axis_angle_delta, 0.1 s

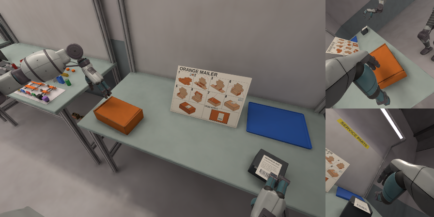R 551 -673 175, 85 -30 -42, 40 -14 91, 32, tips 22 32 153, 30 84 154, 6 84 154. L 771 262 164, 3 9 -100, 11 99 9, 104, tips 21 5 154, 30 -120 155, 6 -120 154. Base. Camera 221 -422 772, 64 30 -71, 39 -92 -3

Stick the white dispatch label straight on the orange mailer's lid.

right position: 0.2 -0.1 -0.6; thumb: 0.0 0.0 0.0; index: 0.0 0.0 0.0; middle: 0.0 0.0 0.0
left position: 0.0 0.0 0.0; rotation: 0.90 -0.43 -0.05 0.2; gripper: 10.2; thumb: 0.0 -0.1 0.0; index: 0.0 0.3 0.0; middle: 0.0 0.3 0.0
base: 0.0 0.0 0.0
